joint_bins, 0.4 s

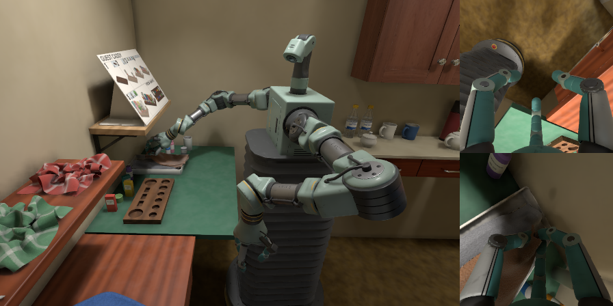R joints 78 48 -104 85 41 -47 151, 698 -338 903, 76 -5 -65, 27 -88 39, 8, tips 0 -13 144, 13 2 144, 0 10 141. L joints 25 97 -53 138 95 -79 -50, 245 416 904, 0 0 -100, 50 87 0, 60, tips 0 38 146, 33 -19 146, -33 -19 146. Torso joints 410. Base. Camera 357 964 1511, -7 -90 -43, -100 7 4

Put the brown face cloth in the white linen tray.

135 106 111 83 164 155 93 11 128 128 128 128 128 128 128 128 128 128 127 127 128 127 129 128 107 128 128 128 128 128 128 128 128 128 129 128 128 128
